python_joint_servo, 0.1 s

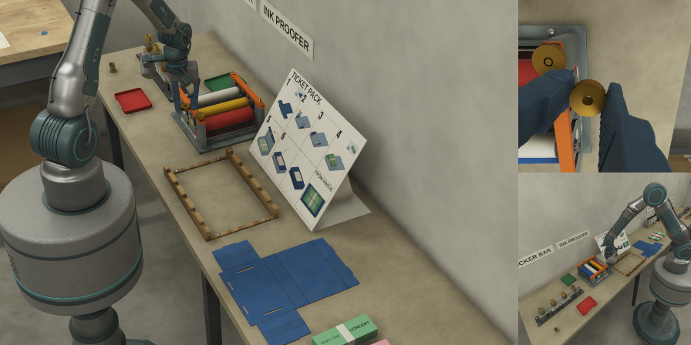R joints -37 30 113 1 36 -37, 428 298 153, -1 0 -100, -96 29 1, 28. Torso joints 275. Base. Camera -156 -1455 1324, 34 71 -61, 90 -44 -1
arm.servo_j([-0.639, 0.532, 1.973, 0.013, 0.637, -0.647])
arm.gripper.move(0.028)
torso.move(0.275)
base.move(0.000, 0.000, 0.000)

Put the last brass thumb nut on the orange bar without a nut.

arm.servo_j([-0.597, 0.538, 1.892, -0.001, 0.711, -1.001])
arm.gripper.move(0.000)
